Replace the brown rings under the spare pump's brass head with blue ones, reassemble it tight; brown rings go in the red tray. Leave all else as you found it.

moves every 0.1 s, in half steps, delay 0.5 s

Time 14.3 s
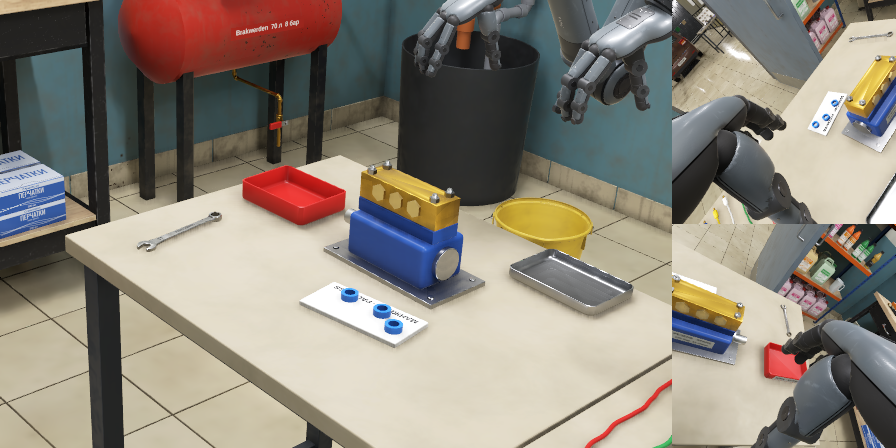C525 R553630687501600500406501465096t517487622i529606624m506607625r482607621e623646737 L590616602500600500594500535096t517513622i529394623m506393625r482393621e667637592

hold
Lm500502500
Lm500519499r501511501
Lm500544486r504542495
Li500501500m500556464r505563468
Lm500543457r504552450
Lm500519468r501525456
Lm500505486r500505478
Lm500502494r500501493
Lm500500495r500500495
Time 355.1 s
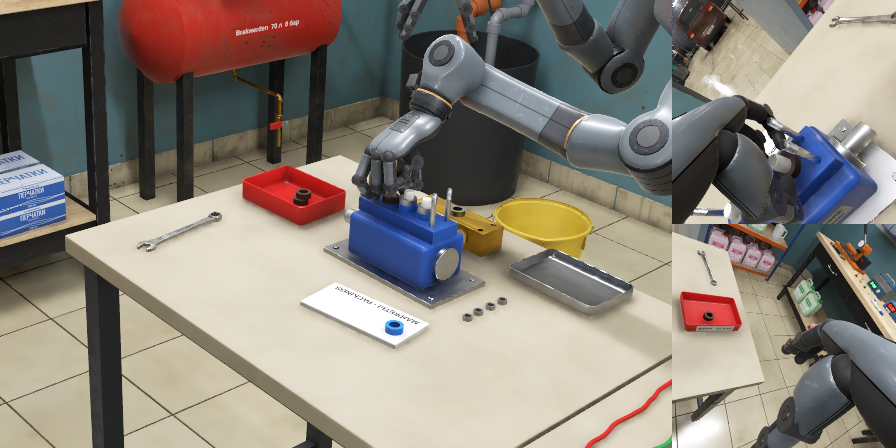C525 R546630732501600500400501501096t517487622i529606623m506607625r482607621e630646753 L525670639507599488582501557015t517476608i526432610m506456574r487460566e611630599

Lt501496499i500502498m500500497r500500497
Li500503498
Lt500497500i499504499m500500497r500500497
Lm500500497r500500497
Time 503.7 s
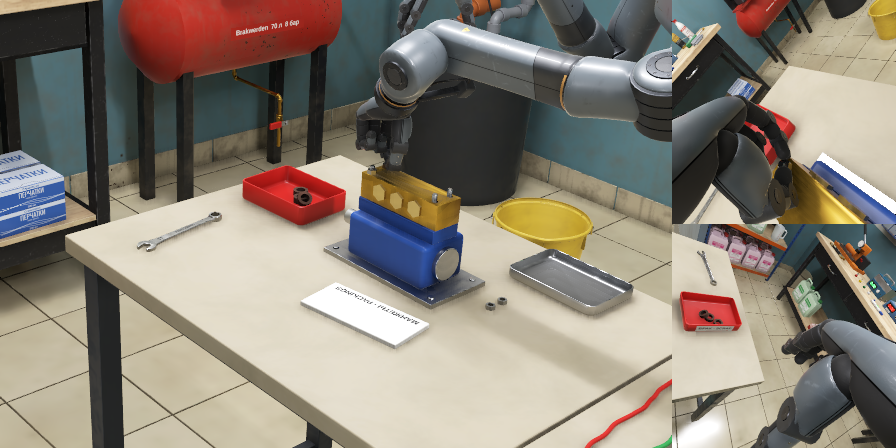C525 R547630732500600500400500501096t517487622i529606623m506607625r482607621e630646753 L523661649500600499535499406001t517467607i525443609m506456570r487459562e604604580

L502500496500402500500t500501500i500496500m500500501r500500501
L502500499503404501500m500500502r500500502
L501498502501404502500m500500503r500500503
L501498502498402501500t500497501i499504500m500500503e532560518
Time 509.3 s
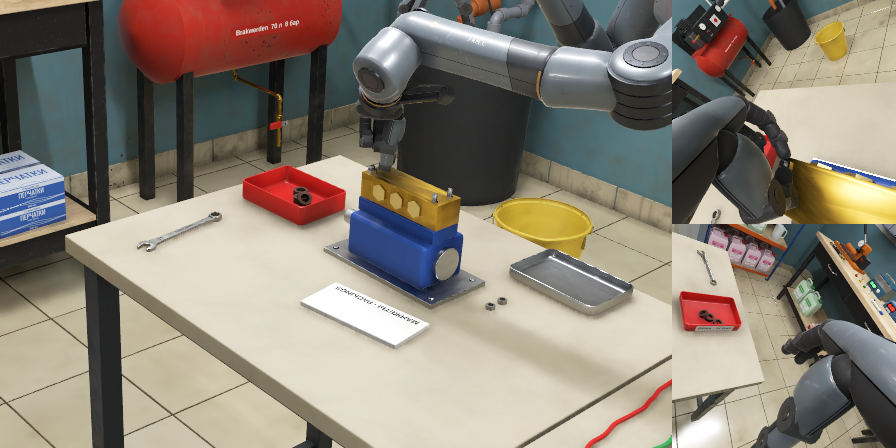C525 R546630732501600500400501501096t517487622i529606623m506607625r482607621e630646753 L522661649500600499500499400002t517468607i525442610m506456570r487459561e598603584

L500500500499400503500t500499500i500502499m500500503r500500503
L500498500499398503500t500495500i499506499
L502498499499398503500
L502498499498398501500i499505500
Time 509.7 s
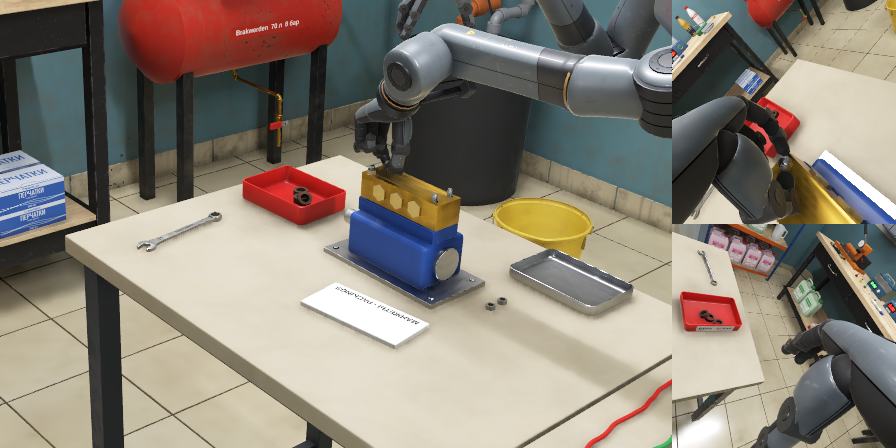C525 R547630732501600500400501501096t517487622i529606623m506607625r482607621e630646753 L522661648501600499550499414009t517472608i525437610m506456571r487459563e605603578

L502500499498398501500i500505500
L503500501498426501500t500501500i500499500
L501502502497468499500t501499499i500503498r500500499
L500502500497522499500m500500498r500500498
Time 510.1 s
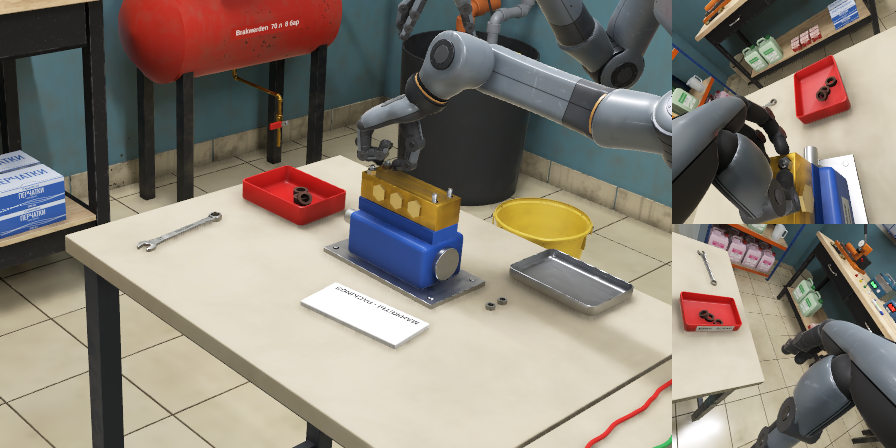C525 R546630732501600500400501501096t517487622i529606623m506607625r482607621e630646753 L523661648501600500595499470005t517469607i525439609m506456574r487460566e614614580

L499500498500570500500t501497499i500505499
L499500498500596500500m500500497r500500498e514444433
L497502499500602500500t500496499i500505498r500500498
L497502499500602500500t500495498i500507496m500500498r500500498
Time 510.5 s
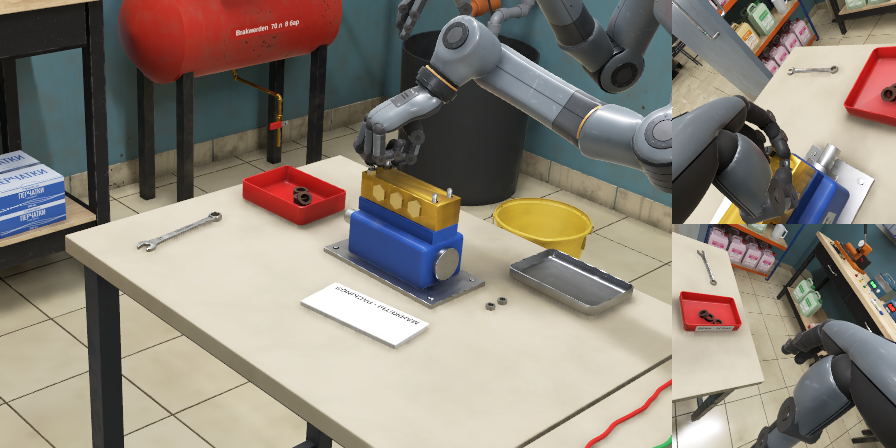C525 R546630732501600500400501501096t517487622i529606623m506607625r482607621e630646753 L523661648500600501596500530002t517468607i525442609m506456575r487460567e613626591

L498502501502602499500t500494498m500500498
L498502501502600499500t500493498i499508496r500500499
L497502499502598499500
L497502499503598501500t501497499i500504498
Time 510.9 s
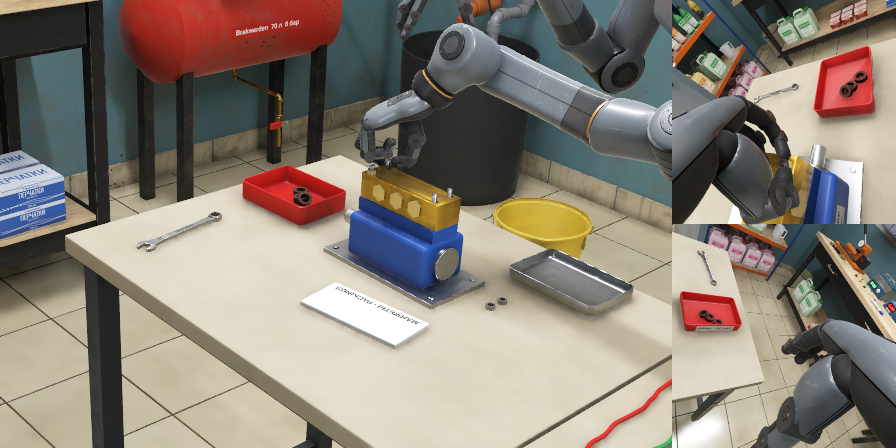C525 R547630732500600500400501501096t517487622i529606623m506607625r482607621e630646753 L523661648500600500599500488002t518468607i525442609m506456572r487459565e614620584

L497502499503600501500t500501500i500500499m500500501
L497502502503576501500t500502500i500499500
L498500501502538499500t500503500i500498500
L500500500t500503500i500497500
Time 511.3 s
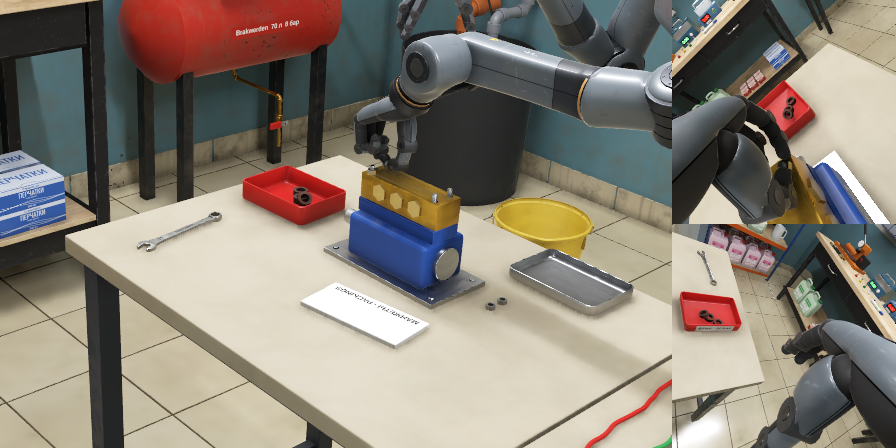C525 R547630732500600500400500501096t517487622i529606623m506607625r482607621e630646753 L523661648501600499557499418001t517467607i525443609m506456570r487459563e609606577

L502498499500502500500t500504500i500496500
Lt500502500
Li500496500m500500501r500500502
Li500498500m500500503r500500503
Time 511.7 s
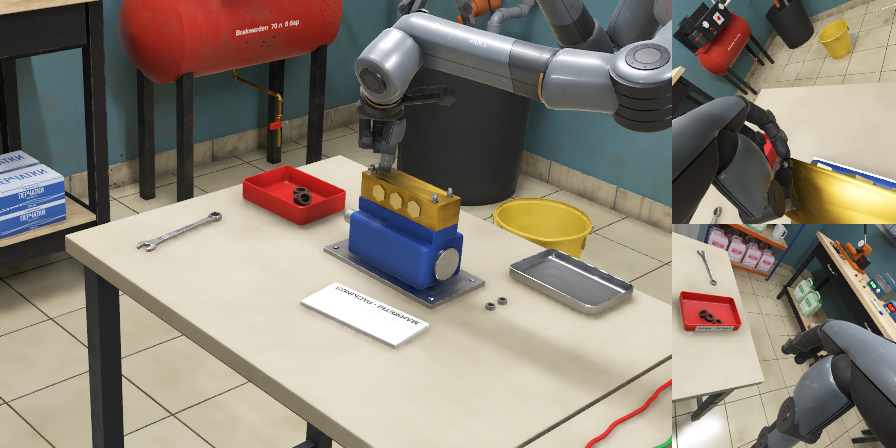C525 R546630732501600500400501501096t517487622i529606623m506607625r482607621e630646753 L522661649500600500501500400003t517469607i525442609m506456571r487459562e598603584

L500502500500474500500t500499501m500500503r500500503
L499502498498432501500m500500503r500500502
L501500495498408501500r500500502
L503498498500404500500e560526471
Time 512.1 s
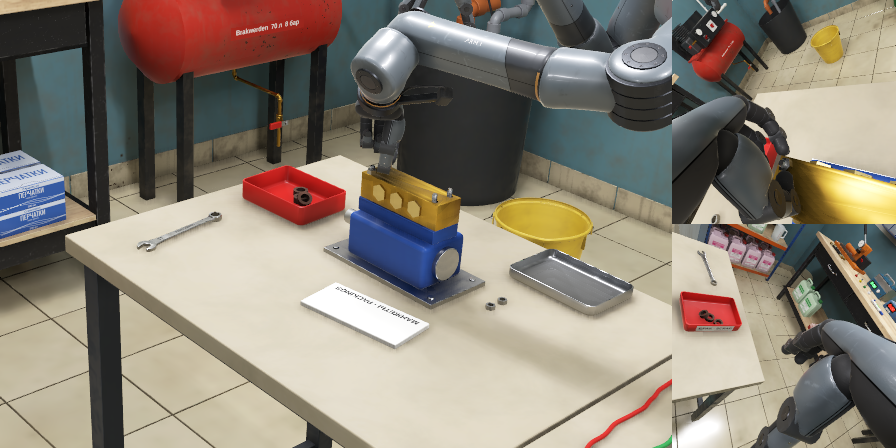C525 R547630732500600500400500501096t517487622i529606623m506607625r482607621e630646753 L523661648500600500499500400008t517472607i525438609m506456571r487459562e597603585

L502498499501404502500e556552492
L500500500501400502500
L500498500500398500500t500496500i499505500
L502498499498398501500
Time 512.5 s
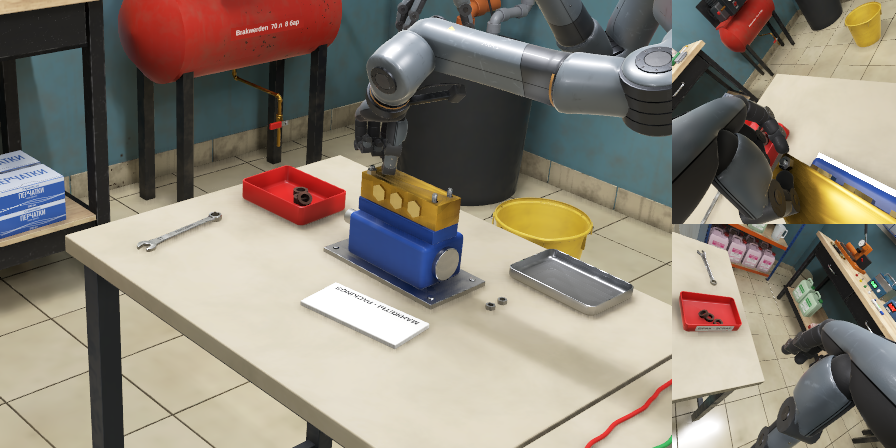C525 R546630732501600500400501501096t517487622i529606623m506607625r482607621e630646753 L522661648500600499531499405008t517471608i525436609m506456574r487460566e601603581

L502498499498398501500i499505500
L502500499498398501500t500497500i499505500
L502500499497420502500i499505500
L501500502497458502500t500502499i500501499
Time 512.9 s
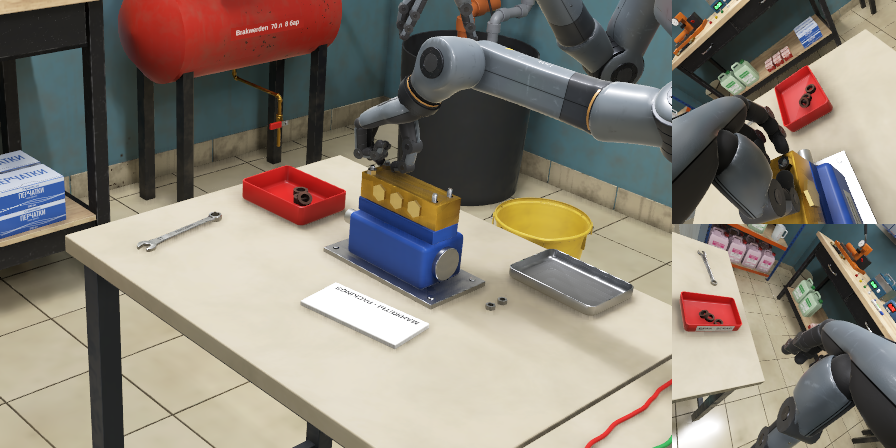C525 R546630732501600500400501501096t517487622i529606623m506607625r482607621e630646753 L523661648501600500581499442008t517471608i525436609m506456575r487460567e613611578

L500500500498510501500t502495496i500507495m500500499r500500498
L500502500500562500500t503487493i499512491m500500497r500500497
L499500498499592498500t504482491i499516489
L499500498500602500500t503483492m500500497r500500497
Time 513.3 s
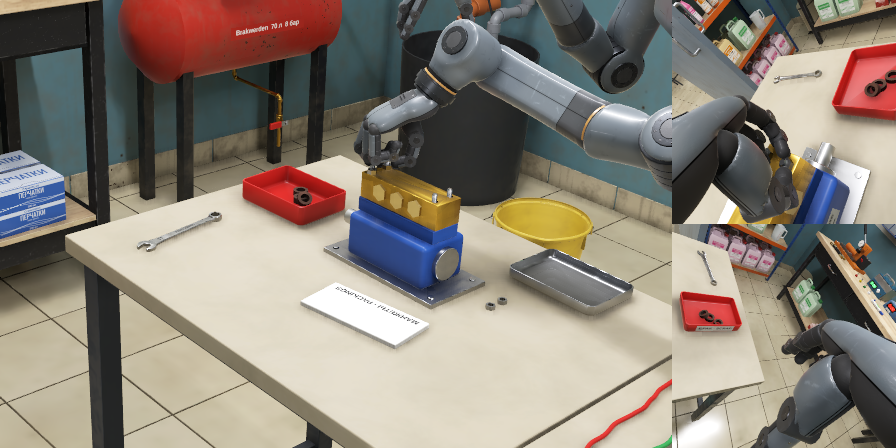C525 R547630732501600500400501501096t517487622i529606623m506607625r482607621e630646753 L523661647501600501599499513002t517467608i525442609m506456575r487460567e614624589

L498502501500604500500t502482491i498518488m500500497r500500497
L498502501500602500500m500500497
L498502501502600499500m500500497r500500497
L497502499502598499500m500500497
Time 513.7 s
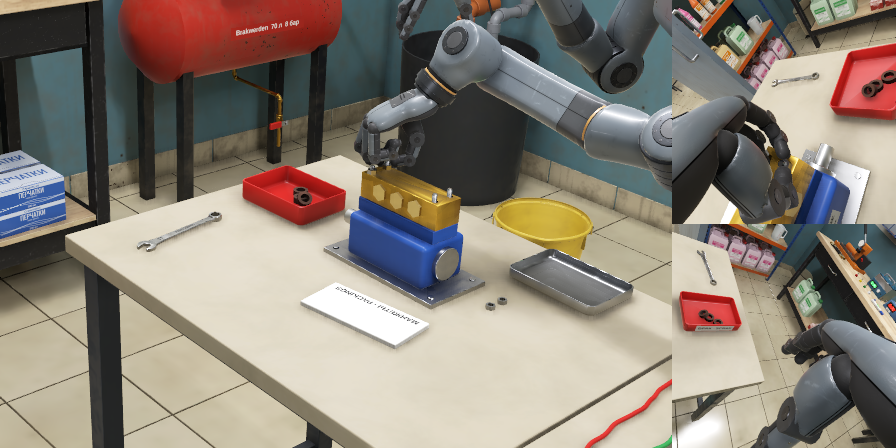C525 R546630732501600500400501501096t517487622i529606623m506607625r482607621e630646753 L523661648500600500600500501001t518467607i525443609m506456573r487459565e614624588

L497502499500598500500t501490496i499511494m500500499r500500499
L498502501501600502500t500499500i500501500m500500501r500500501
L498502501503584501500t500501500i500499500m500500502r500500502
L498502501502544499500t500502500i500498500
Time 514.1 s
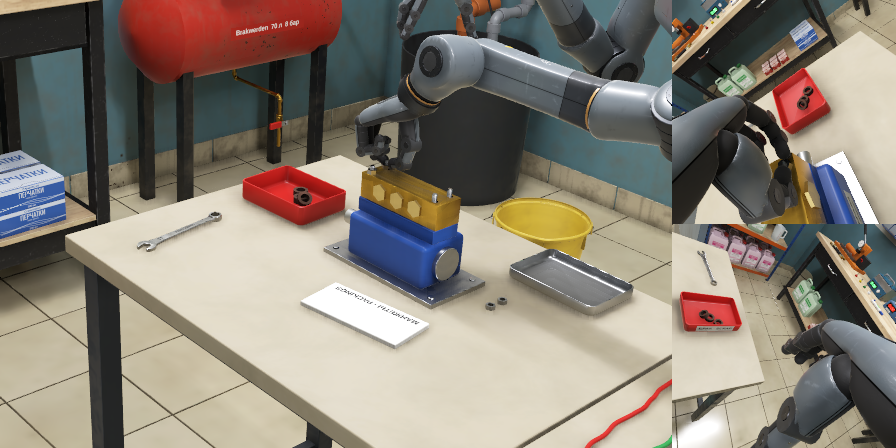C525 R547630732500600500400500501096t517487622i529606623m506607625r482607621e630646753 L523661648500600499573499432000t517466607i525443609m506456569r487459561e612611578

L498502501500514500500t500503500i500497500
L500500500500504500500t500503500i500497500
Lt500505501i500494500m500500502r500500502
Lt500503501i500496500m500500504r500500503
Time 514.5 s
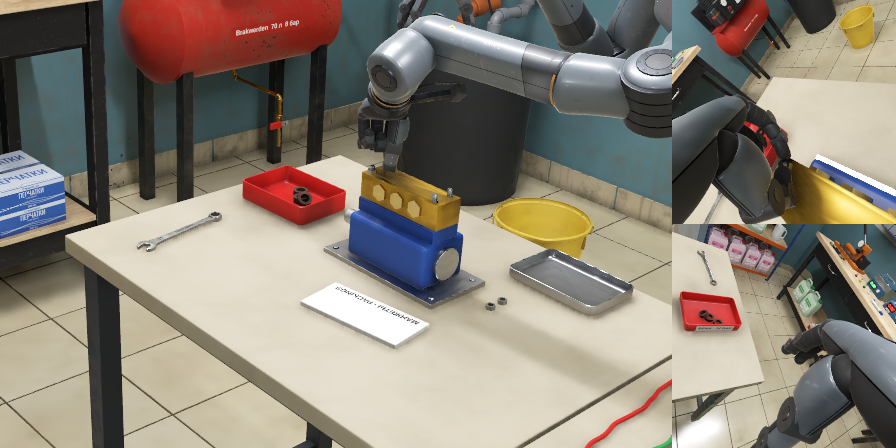C525 R547630732500600500400500501096t517487622i529606623m506607625r482607621e630646753 L523661649499600499511499401000t517466607i525443609m506456568r487459560e601604582

Lt500501501m500500504r500500504
L500500500500480500500m500500503
L499500498500440500500m500500502
L501500495500412500500r500500501
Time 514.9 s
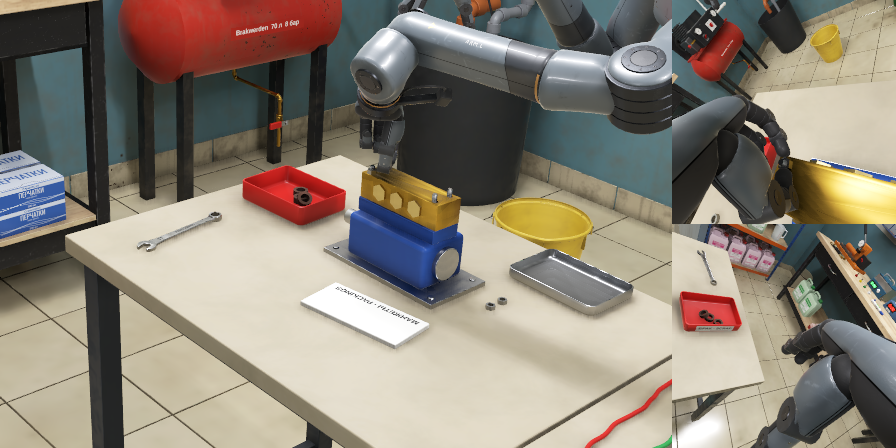C525 R546630732501600500400501501096t517487622i529606623m506607625r482607621e630646753 L523661648500600499498499400005t517469607i525440609m506456569r487459562e597604585

L504500495500404500500
L503500498500402500500
L501500502501404502500e543540497
L501498502499404503500t500497500i499504500
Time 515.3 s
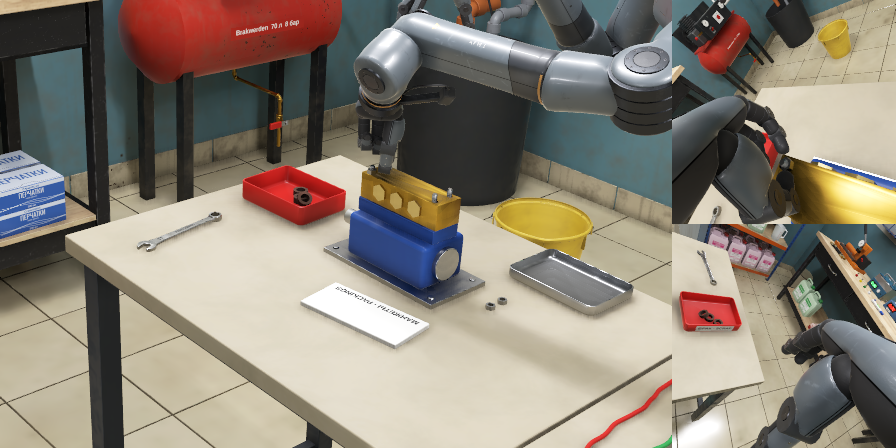C525 R546630732501600500400501501096t517487622i529606623m506607625r482607621e630646753 L522661649500600499510499401009t517471608i525436609m506456574r487460566e598604584

L502500499498400501500t500495500i499505500
L503500498498398501500i499506500
L502500499498398501500i499506500
L502500499498410501500t500498500i499506500
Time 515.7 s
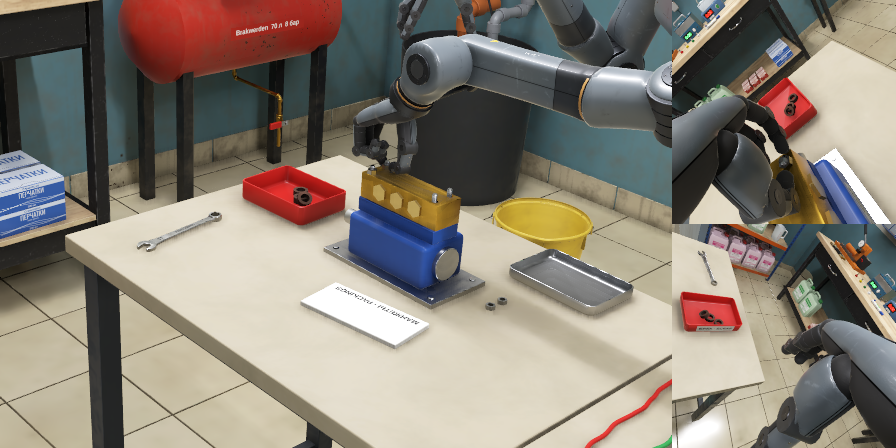C525 R547630732501600500400501501096t517487622i529606623m506607625r482607621e630646753 L523661647501600499573499431008t517471608i525436609m506456574r487460566e609605577

L503500501498446501500t501498498i500505497
L503502501498492501500t502490494i499510492m500500497r500500497
L500504500497546499500t504484490i499516487
L499502498499586498500t504483491m500500497r500500497e512452439
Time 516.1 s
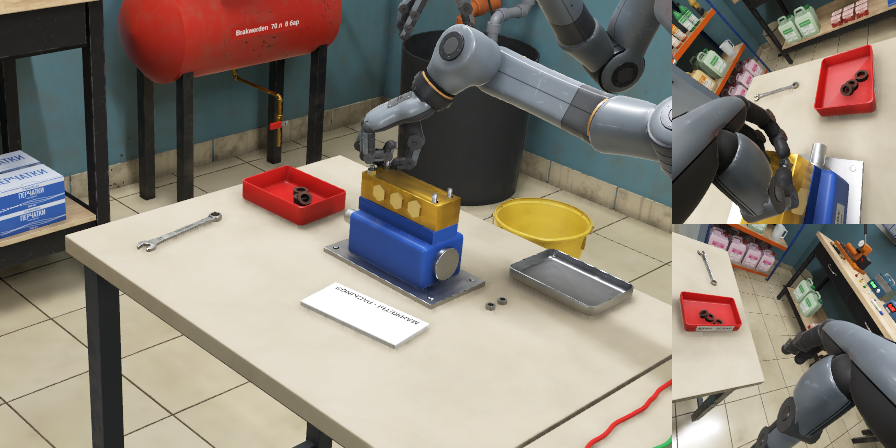C525 R547630732501600500400501501096t517487622i529606623m506607625r482607621e630646753 L523661647501600500600499498002t517467608i525441610m506456574r487460566e614618583

L497502499500602500500t504482491i498519488m500500497r500500497
L498502501500602500500m500500497r500500497
L499502503500598500500m500500497r500500497
L499504503502598499500i498519486m500500497r500500497
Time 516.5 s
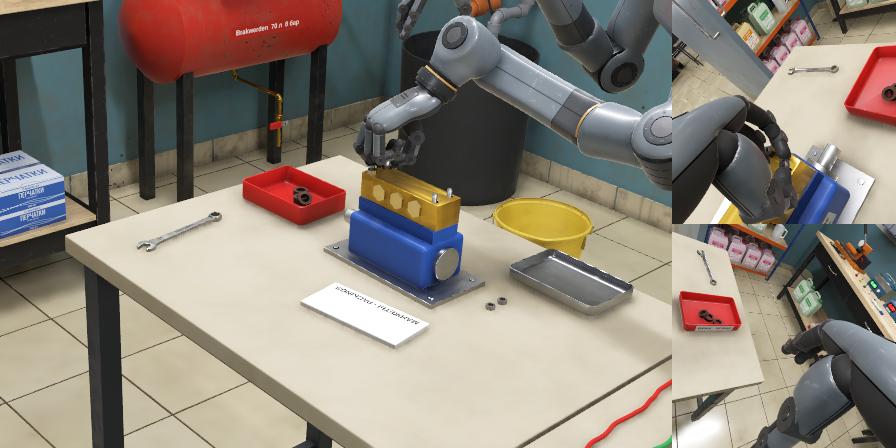C525 R546630732501600500400501501096t517487622i529606623m506607625r482607621e630646753 L523661648500600500597500523001t516467607i525443609m506456573r487459565e612625591

L499504498502598499500
L496504498502596499500t502486494i499514491m500500498
L497504499502598499500t500495498i500505497m500500501r500500501
L498502501502596499500t499500500i500499500
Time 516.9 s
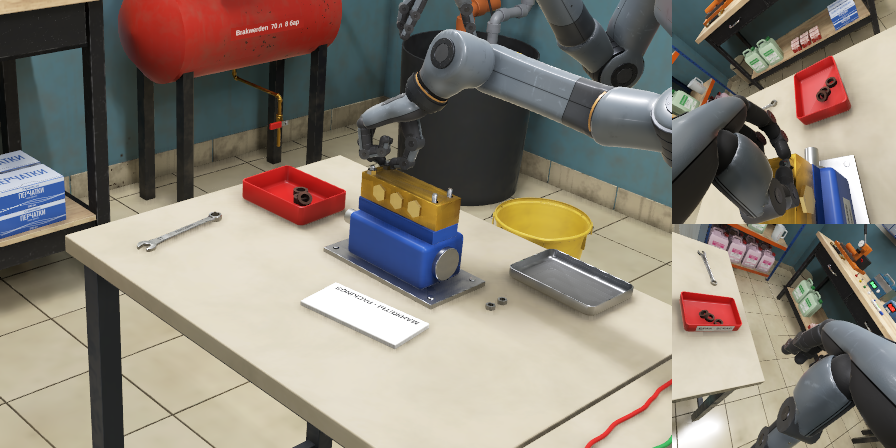C525 R547630732500600500400500501096t517487622i529606623m506607625r482607621e630646753 L523661648500600499588499452001t518467607i525442610m506456569r487459561e613613579

L501502502502564499500t499501500i500499500
L501502502500526500500t499503500i500499500
Li500498500
Lt500506501i501493500m500500501r500500501
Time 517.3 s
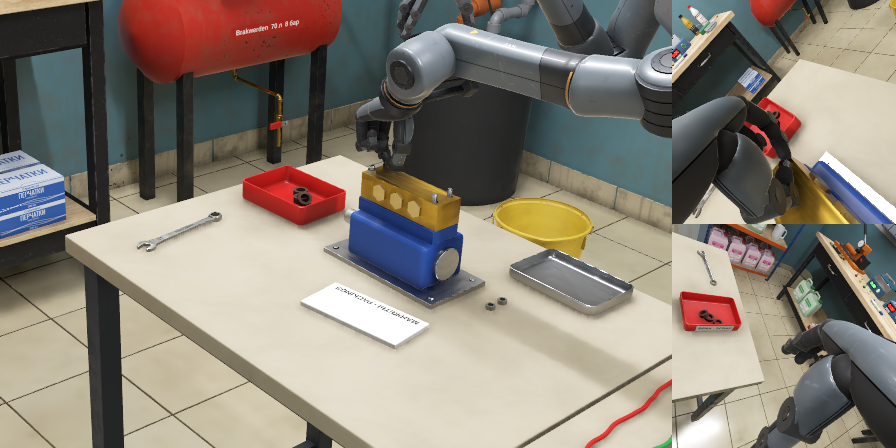C525 R547630732500600500400500501096t517487622i529606623m506607625r482607621e630646753 L523661648500600499536499407001t518467608i525443610m506456567r487459559e605603578

L500500500t500504500i501494499m500500504r500500504
Lt500501500m500500505r500500505
L499500498500494500500i500499499m500500505r500500505
L499500498500464500500
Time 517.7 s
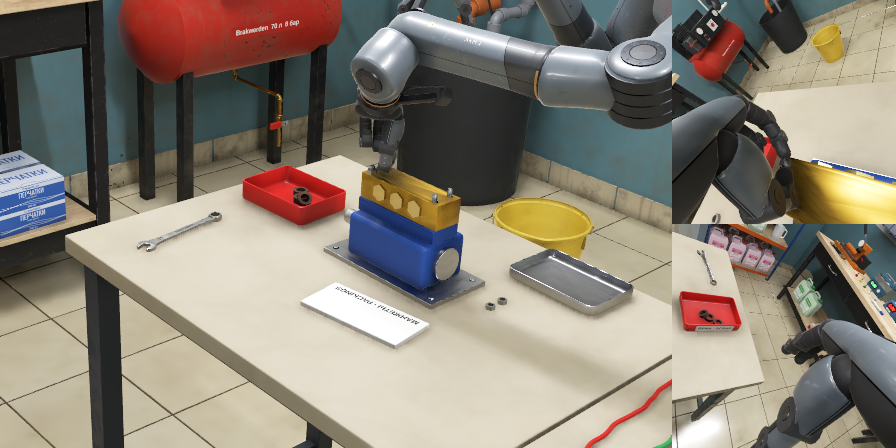C525 R546630732501600500400501501096t517487622i529606623m506607625r482607621e630646753 L522661649500600500499500400004t517469607i525442610m506456568r487459560e597602584

L501500497500432500500t500499500m500500502
L502500496500418500500
L502500496500416500500
L502500499500416500500
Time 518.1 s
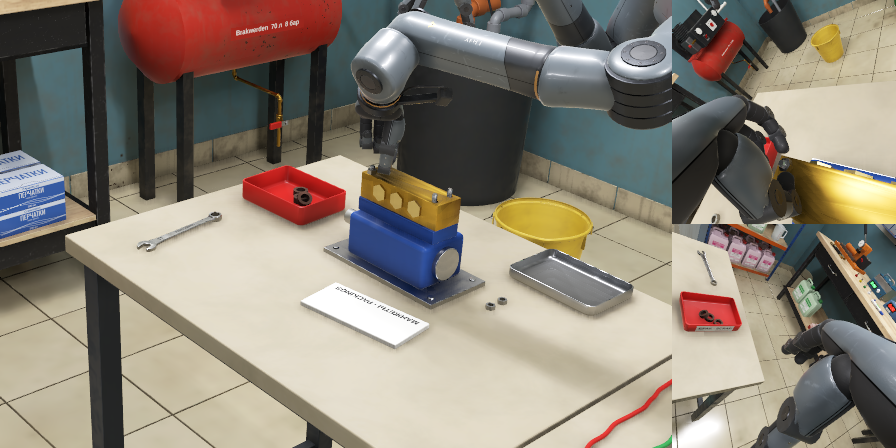C525 R546630732501600500400501501096t517487622i529606623m506607625r482607621e630646753 L522661649500600500499500400010t517472608i526436609m506456572r487460564e597602584

L501498502501422502500t500498500i500503500
L501498502501450502500t500496500i500505500
L500500500
L499500498500496500500i500505500
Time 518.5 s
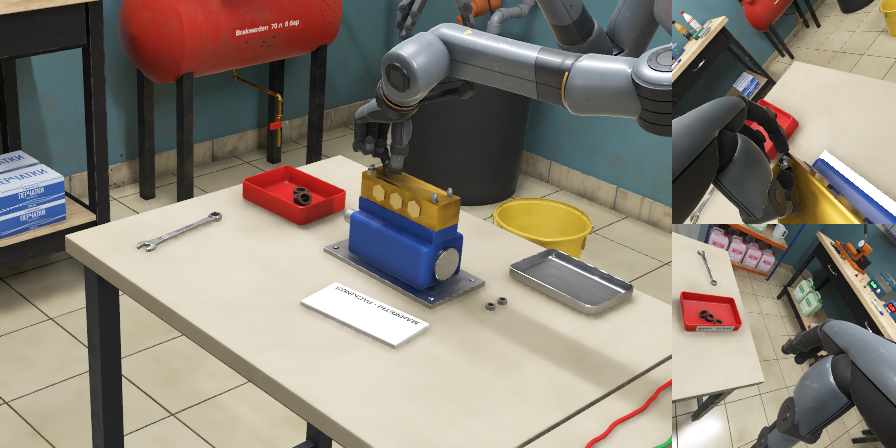C525 R546630732501600500400501501096t517487622i529606623m506607625r482607621e630646753 L522661648500600499540499408009t517471608i526436609m506456575r487460566e604602578

L500502500i500505500
Lt500498500i500505500
Lt500499499i500503498
Lt501491496i499509494m500500498r500500498
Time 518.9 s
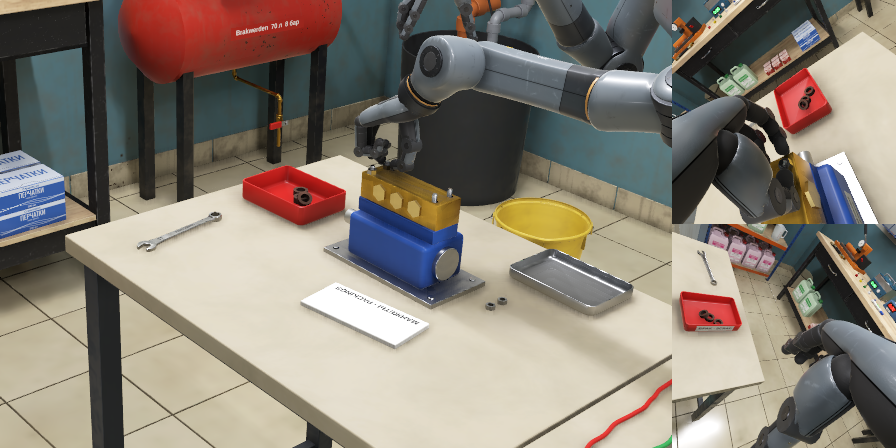C525 R546630732501600500400501501096t517487622i529606623m506607625r482607621e630646753 L523661648500600500581500441005t517469608i525439609m506456575r487460566e611606576

Lt503485491i499515489m500500497r500500497
Lt503483491i499517488
Lt503481491i498518488m500500497r500500497
L500500500m500500497r500500497
L500500500500504500500m500500497
L500502500500520500500t503482490m500500497r500500497
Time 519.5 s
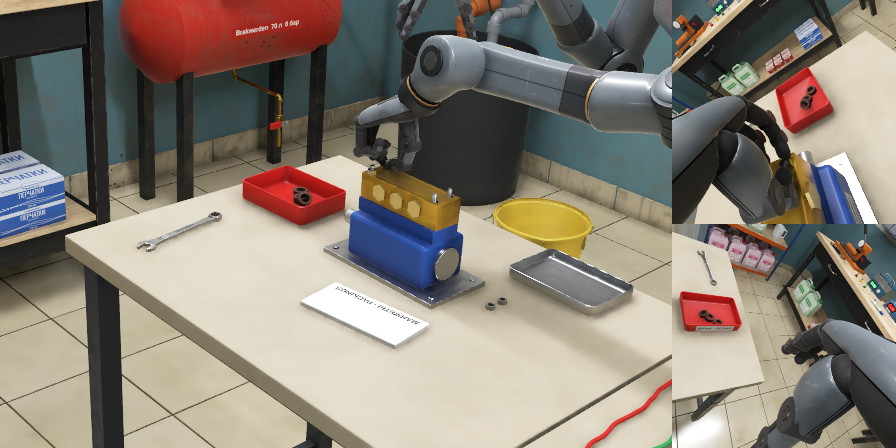C525 R546630732501600500400501501096t517487622i529606623m506607625r482607621e630646753 L522661648500600500581500441001t517467607i525442609m506456574r487459566e611606576

L500502500500536500500
L498502501500544500500i499518487m500500497r500499497
L497502499500548500500
L497502499500548500500m500500497r500499498
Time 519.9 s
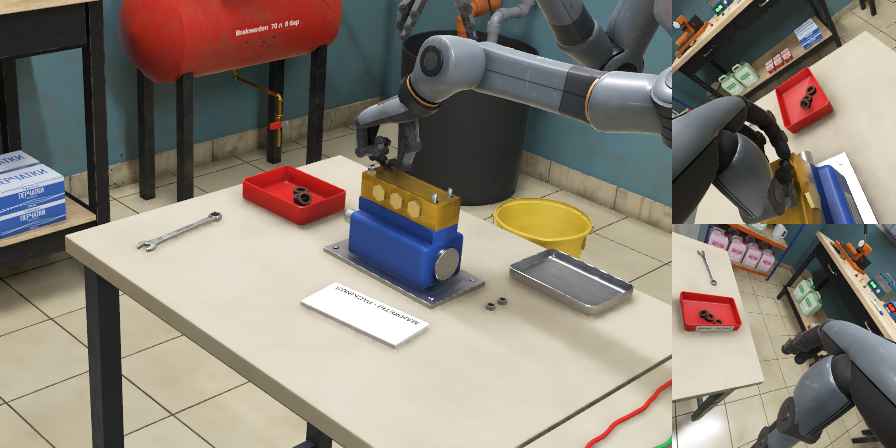C525 R546630732501600500400501501096t517487622i529606623m506607625r482607621e630646753 L523661648500600500581500441001t517467608i525442610m506456570r487459562e611606576

L498502501500546500500
L498502501500548500500
L498502501500548500500t502482491m500499499r500499499
L500502500500548500500
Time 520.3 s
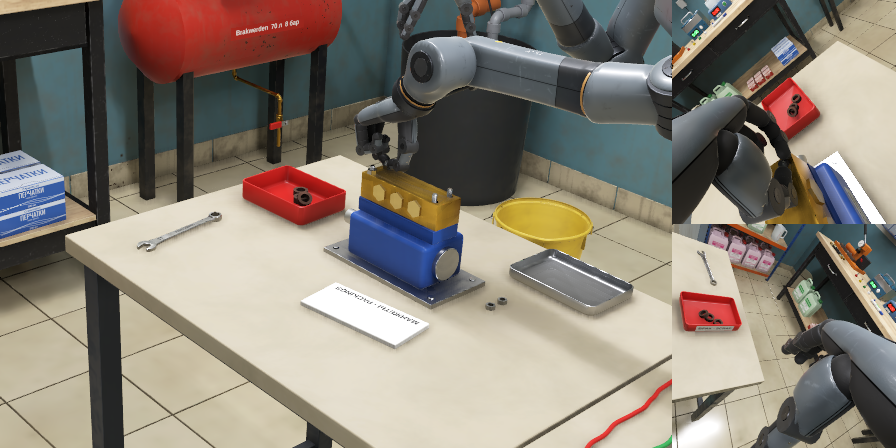C525 R547630732500600500400500501096t517487622i529606623m506607625r482607621e630646753 L523661648500600500566500425000t517467607i525443609m506456567r487459559e608602575

L501502502500546500500t501486493i499514491
L500502500500530500500t500495498i500506497
L500502500t499500500i500500499m500501501r500501501
Lt499501500i500499500
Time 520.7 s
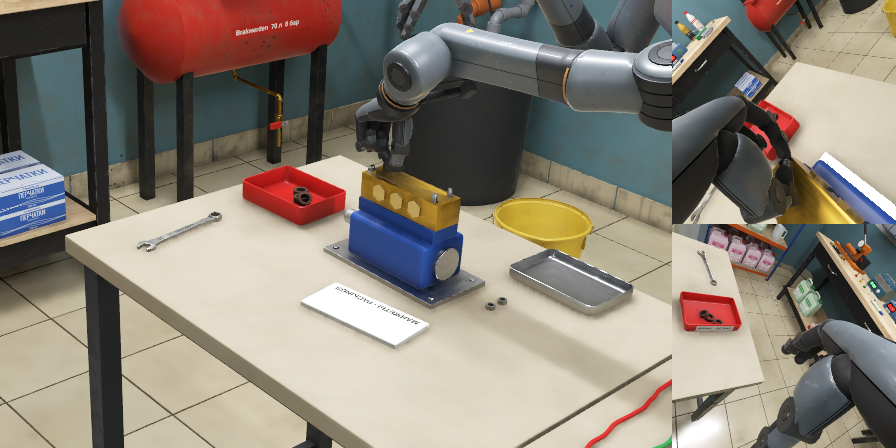C525 R547630732500600500400500501096t517487622i529606623m506607625r482607621e630646753 L522661648500600500536500407001t519467607i525443610m506456564r487458557e603600578

Lt499502500i500498500
Lt500503500i500497500
Lt500505500i501493500m500500501r500500501
Lt499503500i500495500m500500505r500501505
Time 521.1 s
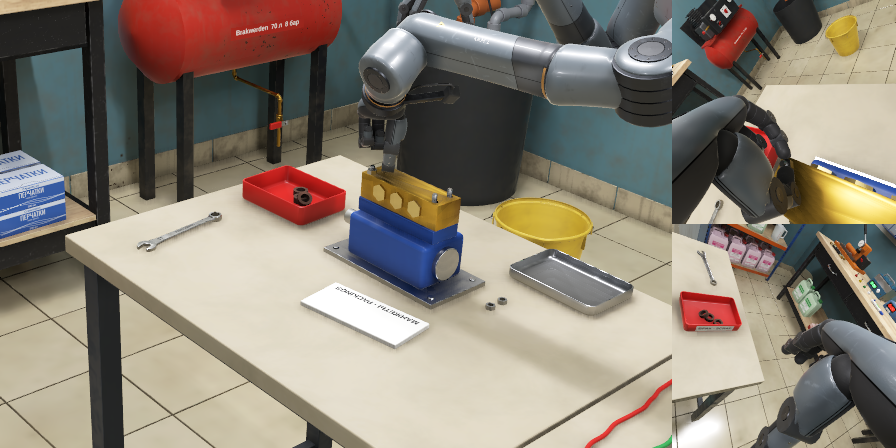C525 R546630732500600500400500501096t517487622i529606623m506607625r482607621e630646753 L522661649500600500508500400002t519467608i525443610m506455564r486457556e598601582

Lt499501500m500500506r500501505
Lm500500506r500501506
Lm500500505r500501505
Li500500499m500500504
